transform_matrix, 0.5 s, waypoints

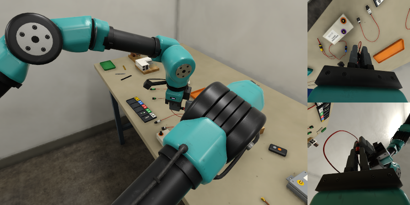R 712 -174 156, -21 98 1, -90 -20 40, 9. L 695 -128 153, 16 11 -98, 96 21 18, 11. Camera 165 -393 600, 67 45 -59, 54 -84 -4
right matrix: -0.388 -0.897 -0.212 0.712 -0.078 -0.197 0.977 -0.174 -0.918 0.396 0.006 0.156; gripper: 0.009
left matrix: -0.230 0.960 0.160 0.695 0.971 0.214 0.111 -0.128 0.072 0.181 -0.981 0.153; gripper: 0.011

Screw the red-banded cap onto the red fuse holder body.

right matrix: -0.968 -0.130 -0.213 0.720 -0.211 -0.035 0.977 -0.173 -0.134 0.991 0.007 0.145; gripper: 0.000
left matrix: -0.231 0.959 0.161 0.696 0.970 0.215 0.110 -0.128 0.071 0.182 -0.981 0.153; gripper: 0.000
